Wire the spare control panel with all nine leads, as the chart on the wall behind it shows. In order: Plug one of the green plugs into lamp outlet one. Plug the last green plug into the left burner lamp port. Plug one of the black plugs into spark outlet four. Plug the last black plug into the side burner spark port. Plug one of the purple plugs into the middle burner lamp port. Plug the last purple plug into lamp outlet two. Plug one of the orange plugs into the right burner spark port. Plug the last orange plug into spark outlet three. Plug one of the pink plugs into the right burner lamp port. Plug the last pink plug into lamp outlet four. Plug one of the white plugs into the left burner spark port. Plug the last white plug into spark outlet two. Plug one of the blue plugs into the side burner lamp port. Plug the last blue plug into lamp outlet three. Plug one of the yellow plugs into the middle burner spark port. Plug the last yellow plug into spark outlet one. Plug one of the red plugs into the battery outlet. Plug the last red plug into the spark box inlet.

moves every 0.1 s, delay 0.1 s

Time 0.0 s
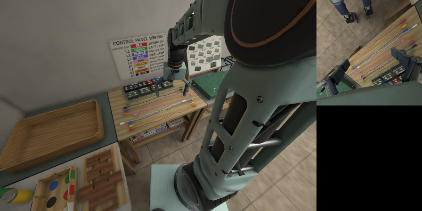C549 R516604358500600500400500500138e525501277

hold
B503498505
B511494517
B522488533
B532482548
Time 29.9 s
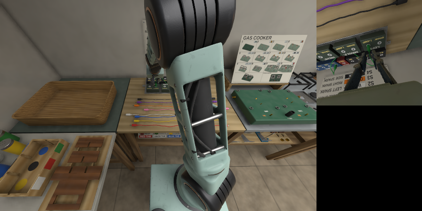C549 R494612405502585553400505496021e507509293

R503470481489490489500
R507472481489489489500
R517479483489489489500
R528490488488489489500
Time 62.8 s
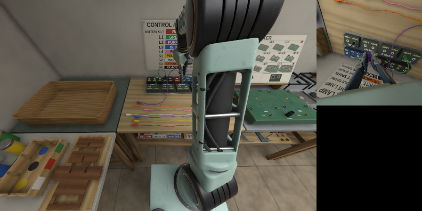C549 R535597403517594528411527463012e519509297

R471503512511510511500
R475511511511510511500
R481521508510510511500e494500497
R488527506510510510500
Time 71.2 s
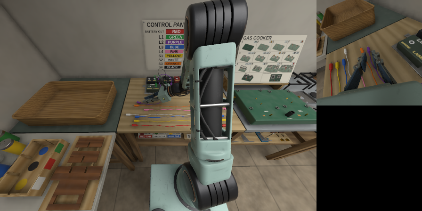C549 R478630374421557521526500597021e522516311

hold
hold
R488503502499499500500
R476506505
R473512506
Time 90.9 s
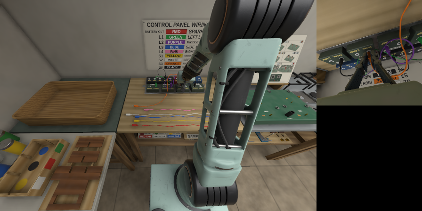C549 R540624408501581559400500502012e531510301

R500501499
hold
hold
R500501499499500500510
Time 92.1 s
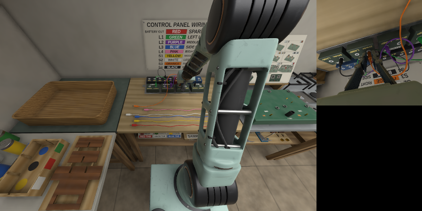C549 R540624408501582557400500502017e529510302

hold
R500500500500500500483
hold
hold
hold
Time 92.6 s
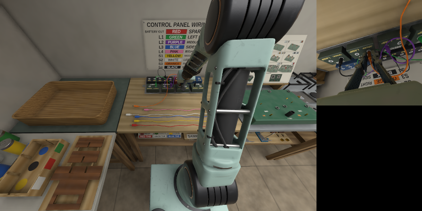C549 R540624408501582557400500502012e529510302

hold
hold
hold
hold
R500504500
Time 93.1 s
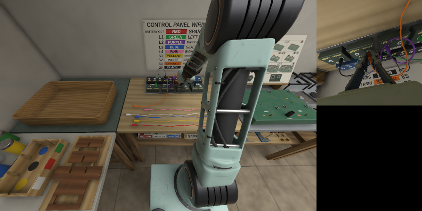C549 R540624408501582557400500502012e529510302

R499508499499500500500
R499513499498500500500
R499516499497500500500
R500515499
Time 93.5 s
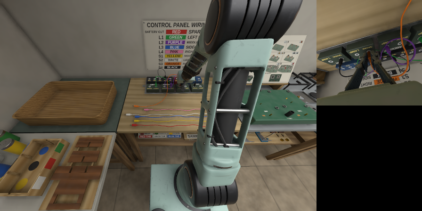C549 R540626409501582558400500502012e529511303

R500510498
R500505498498500500500
R499499499499500500500
R499498499
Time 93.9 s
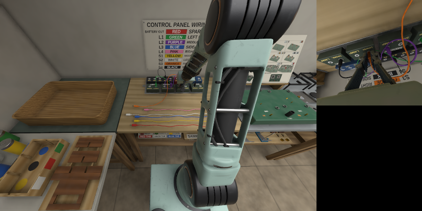C549 R540626408501582557400500502012e529511302

hold
R500499499
R500501499
hold
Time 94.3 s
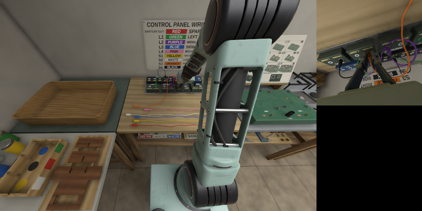C549 R540626409501582557400500502012e529511303

hold
R499501499500500500510
R499501499500500500509
R500500500
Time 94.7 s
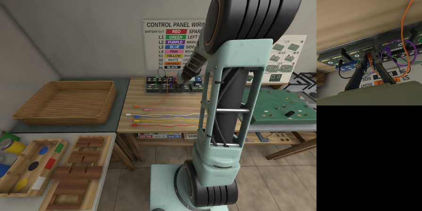C549 R540626408501582557400500502021e529511303

hold
R500499501
R500492505e493499499
R500483506e489498496
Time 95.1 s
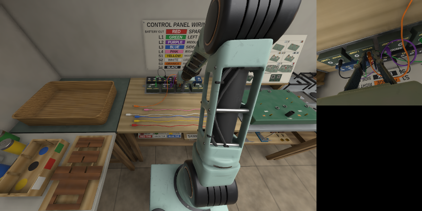C549 R540625409501582557400500502021e528511303

R500474498498502502500
R500469487496504505500
R500469483494507508500
R500473483491510510500
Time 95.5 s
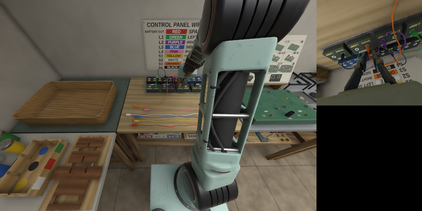C549 R540613406499585553401494508021e525507295

R500476484490511510500
R499476484490511511500
R495479483490511511500
R489481482490511511500
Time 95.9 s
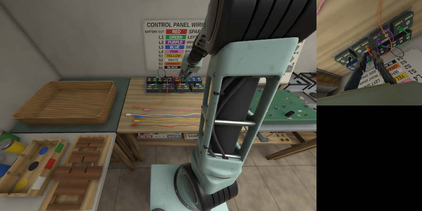C549 R539602398492591541406480526021e524505290

R482489484490511511500
R477497486490511511500
R473502487489511512500
R473503487490511512500
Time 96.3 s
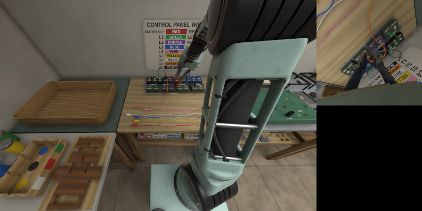C549 R529599392483594530416470545021e524505289

R473505487490511511500
R473506487490510511500
R473506487490510511500
R475506487491511511500
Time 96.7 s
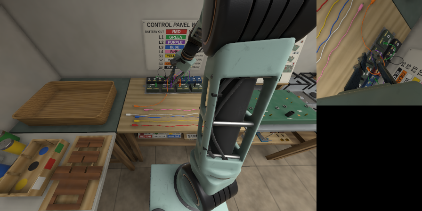C549 R518602386471594520430465562021e522506291

R474507487490511512500
R474507488490510512500
R474509488490510511500
R474509487491511511500
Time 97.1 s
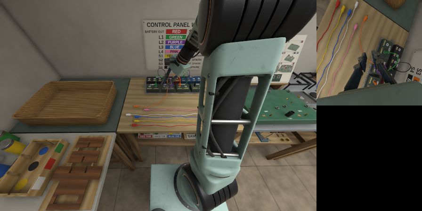C549 R506605381458590512448465578021e522506293

R474508488491511511500
R475507488490511511500
R475508488490511512500
R475509488491510512500e495503504
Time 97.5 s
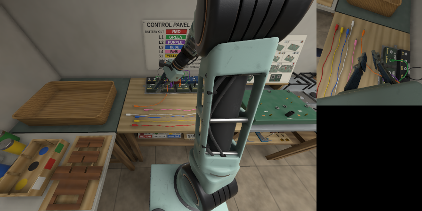C549 R495609376445583508468470590021e521507294

R475509488491510511500
R474510488490511511500
R477511489490511511500
R478514489490511511500
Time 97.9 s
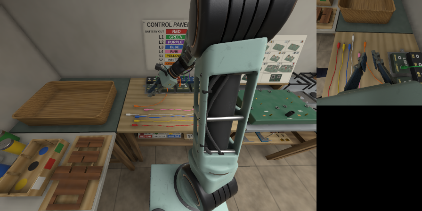C549 R484613371433574507488479597021e519508296

R480519490491511511500
R483522492491511511500
R488524494491510511500
R492524496491509510500
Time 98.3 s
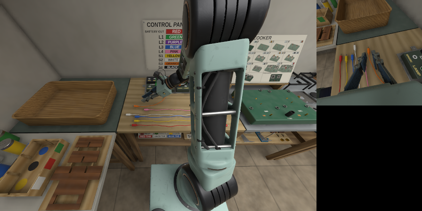C549 R476622367423563510506493600021e519512303

R496522498493507507500
R498517500497504504500
R499510499499502502500
hold
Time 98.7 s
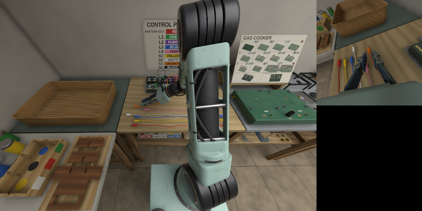C549 R475629367419557511514500599021e518516310

hold
R500500500
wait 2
R492502501
R483504502500499500500
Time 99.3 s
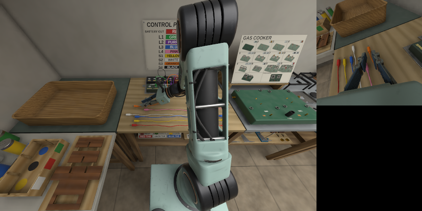C549 R475630367419557512514500599021e518517311

R476507503
R474509503500499500500
R481511502
R492512501
